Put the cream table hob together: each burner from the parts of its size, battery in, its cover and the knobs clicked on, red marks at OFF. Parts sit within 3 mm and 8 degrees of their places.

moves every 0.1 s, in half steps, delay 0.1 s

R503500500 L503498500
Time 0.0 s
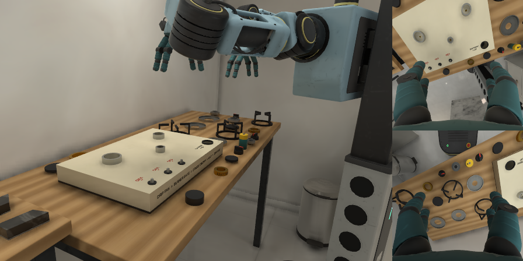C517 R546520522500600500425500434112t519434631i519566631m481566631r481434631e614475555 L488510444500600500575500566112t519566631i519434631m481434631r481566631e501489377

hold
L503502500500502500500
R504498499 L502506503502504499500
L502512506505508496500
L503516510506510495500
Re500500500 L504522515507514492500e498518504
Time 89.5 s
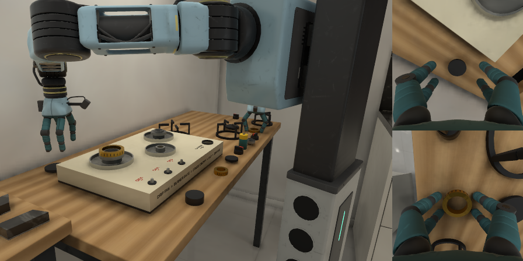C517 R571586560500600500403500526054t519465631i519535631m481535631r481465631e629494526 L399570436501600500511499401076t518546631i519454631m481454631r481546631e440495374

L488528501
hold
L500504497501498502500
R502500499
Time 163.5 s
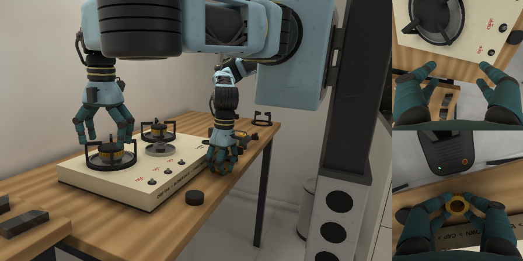C517 R522586440500600500435500424017t519484629i519517630m481518630r481481630e532518514 L449550395500600500597500477076t519546631i519454631m481454631r481546631e485491327

R500446500
R500420500
R491408502
R478414504
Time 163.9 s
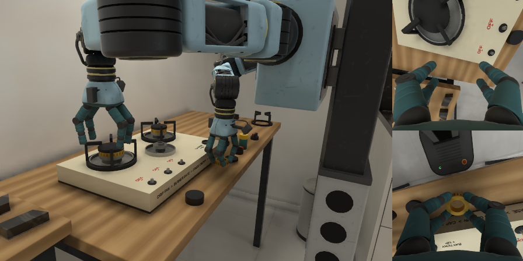C517 R521575440500600500435500424017t519484629i519517630m481518630r481481630e530513516 L449550395500600500597500477076t519546631i519454631m481454631r481546631e485491327

R452432507
R425448510e486464495
R401460513e484466489
R388466516t499512496
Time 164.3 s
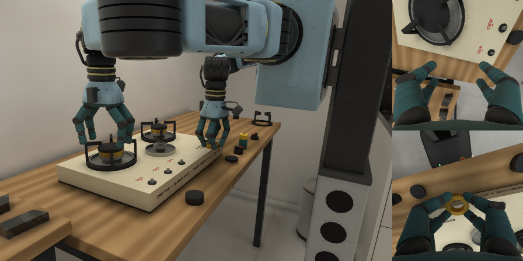C517 R509564442501600500435501424017t519484629i519517630m481518630r481481630e528507515 L449550395500600500597500477076t519546631i519454631m481454631r481546631e485491327

R384468517
R382470518
R384472517
R388478516
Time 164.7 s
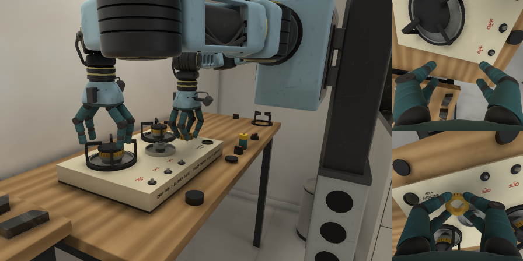C517 R489559444501600500435501424017t519484629i519517630m481518630r481481630e525503511 L449550395500600500597500477076t519546631i519454631m481454631r481546631e485491327

R406488512
R429500509
R456508506
R479508506
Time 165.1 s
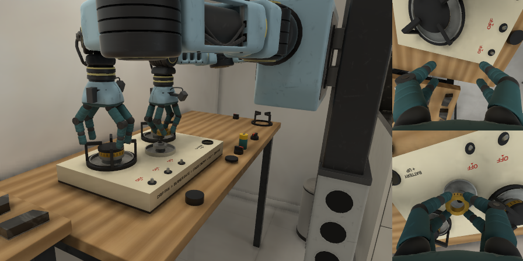C517 R475559446501600500435501424017t519484629i519517630m481518630r481481630e522502506 L449550395500600500597500477076t519546631i519454631m481454631r481546631e485491327

hold
hold
Rt499512495i501477489m501477490r501525488
hold
hold
